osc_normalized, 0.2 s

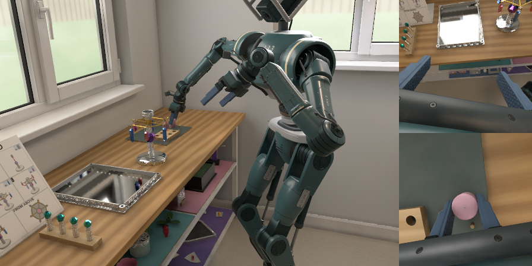R 338 -632 44, 28 -22 -94, -63 -77 -1, 37. L 388 194 356, 59 -43 -68, -76 -60 -27, 110. Base. Camera 792 1293 660, -29 -90 -33, -95 31 -3

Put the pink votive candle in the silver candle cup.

[0.003, 0.042, 0.197, -0.001, -0.007, 0.068, 0.39, 0.000, 0.000, 0.000, 0.000, 0.000, 0.000, -1.00, 0.000, 0.000, 0.000]
